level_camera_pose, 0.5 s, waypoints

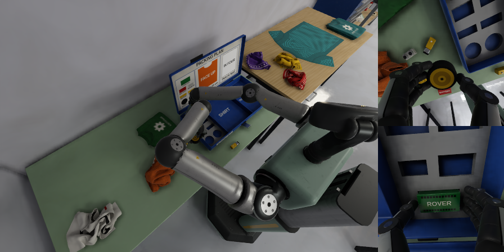R 65 1017 701, 1 100 0, -75 1 -66, 90, tips 0 -55 145, 23 53 147, 0 52 147, -23 53 147. L 59 895 468, 0 100 1, 98 0 20, 55, tips 0 38 145, 23 -25 146, 0 -34 146, -23 -26 147. Base. Camera 1053, 2 85 52, 100 -3 0
R516754425501600500425501434090t500500500i500500500m500500500r500500500 L515724367500600501598500520055t500500500i500500500m500500500r500500500 B500500500

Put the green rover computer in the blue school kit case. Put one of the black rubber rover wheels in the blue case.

R517739424501600500425501434090t500501500 L515724367500600501598500520040t500487499i500508498m500507499r500509498
